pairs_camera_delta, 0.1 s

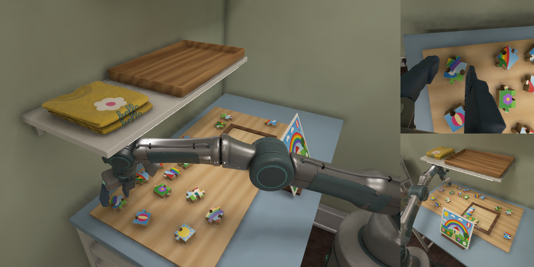R -253 196 892, -22 61 76, 81 -33 49, 57. Base. Camera 694, -1 -84 -54

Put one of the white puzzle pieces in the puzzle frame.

position x=+0 y=+12 z=+7 | base forward=+0 left=+0 turn_left=+0.0
